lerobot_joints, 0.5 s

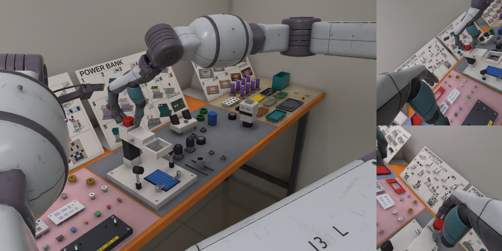R joints 111 18 -83 90 50 -72 56, 827 132 185, 2 0 -100, 95 31 2, 35, tips 21 31 153, 30 87 154, 5 86 155. L joints 98 75 -65 107 79 -60 12, 726 419 224, 0 0 -100, -94 34 0, 119, tips 22 14 152, 30 -130 154, 6 -130 154. Torso joints 405. Base. Camera 129 645 608, 59 -66 -47, -75 -66 -2
{"right_j1.pos": 111.1, "right_j2.pos": 18.2, "right_j3.pos": -83.2, "right_j4.pos": 89.5, "right_j5.pos": 50.5, "right_j6.pos": -71.7, "right_j7.pos": 56.4, "right_grip.pos": 29, "right_thumb_x.pos": 21.0, "right_thumb_y.pos": 31.2, "right_thumb_z.pos": 152.8, "right_index_x.pos": 30.1, "right_index_y.pos": 86.8, "right_index_z.pos": 154.1, "right_middle_x.pos": 5.4, "right_middle_y.pos": 86.3, "right_middle_z.pos": 154.8, "left_j1.pos": 98.4, "left_j2.pos": 75.4, "left_j3.pos": -64.7, "left_j4.pos": 106.7, "left_j5.pos": 79.2, "left_j6.pos": -59.7, "left_j7.pos": 11.9, "left_grip.pos": 100, "left_thumb_x.pos": 21.6, "left_thumb_y.pos": 13.5, "left_thumb_z.pos": 151.9, "left_index_x.pos": 29.9, "left_index_y.pos": -129.7, "left_index_z.pos": 153.6, "left_middle_x.pos": 5.8, "left_middle_y.pos": -130.2, "left_middle_z.pos": 154.5, "t1.pos": 405.3, "forward.pos": 0.0, "left.pos": 0.0, "turn_left.pos": 0.0}

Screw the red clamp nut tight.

{"right_j1.pos": 110.5, "right_j2.pos": 20.3, "right_j3.pos": -80.5, "right_j4.pos": 80.3, "right_j5.pos": 82.9, "right_j6.pos": -56.9, "right_j7.pos": -4.4, "right_grip.pos": 30, "right_thumb_x.pos": 21.1, "right_thumb_y.pos": 30.0, "right_thumb_z.pos": 152.9, "right_index_x.pos": 30.1, "right_index_y.pos": 86.4, "right_index_z.pos": 154.1, "right_middle_x.pos": 5.4, "right_middle_y.pos": 87.0, "right_middle_z.pos": 154.7, "left_j1.pos": 98.4, "left_j2.pos": 75.4, "left_j3.pos": -64.7, "left_j4.pos": 106.7, "left_j5.pos": 79.1, "left_j6.pos": -59.7, "left_j7.pos": 11.9, "left_grip.pos": 100, "left_thumb_x.pos": 21.6, "left_thumb_y.pos": 13.5, "left_thumb_z.pos": 151.9, "left_index_x.pos": 29.9, "left_index_y.pos": -129.7, "left_index_z.pos": 153.6, "left_middle_x.pos": 5.8, "left_middle_y.pos": -130.2, "left_middle_z.pos": 154.5, "t1.pos": 405.6, "forward.pos": 0.0, "left.pos": 0.0, "turn_left.pos": 0.0}
